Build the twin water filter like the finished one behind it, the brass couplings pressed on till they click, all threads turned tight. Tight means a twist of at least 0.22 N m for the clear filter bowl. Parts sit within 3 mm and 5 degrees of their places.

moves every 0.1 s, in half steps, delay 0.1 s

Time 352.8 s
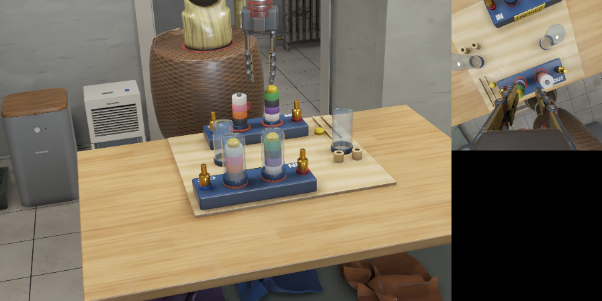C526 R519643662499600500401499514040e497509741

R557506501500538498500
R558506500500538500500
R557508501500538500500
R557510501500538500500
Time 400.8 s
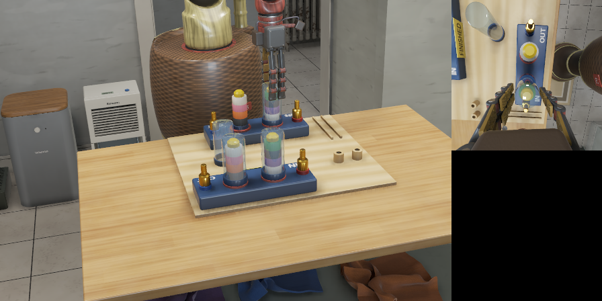C526 R525652666500600500469500595061e501512736

R478420472502482500500
R455448446501474502500
R436482425501470502500
R428506417501468502500
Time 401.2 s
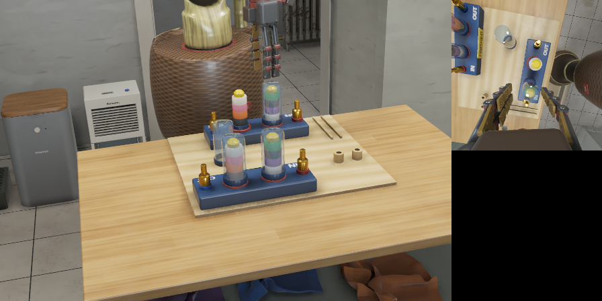C526 R518636659500600500455500590068e496507742

R427520419501470502500
R428524423500470502500
R430530425500470502500
R433538428498468501500
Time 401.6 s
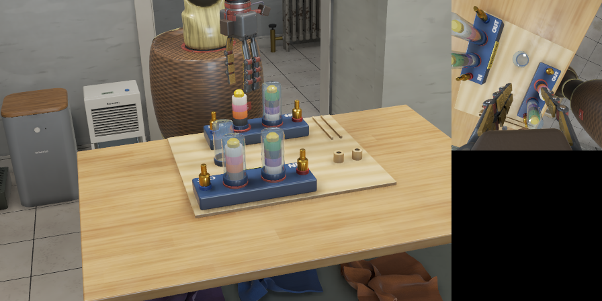C526 R502640641500600501437499577068e493512730

R447548440498470501500
R463552456498472501500
R481546477500482502500
R494534490
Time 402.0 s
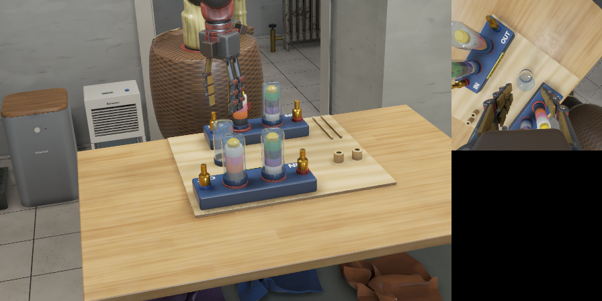C526 R492649630501600501422500563068e489518717

R501520496
R504508499
hold
hold
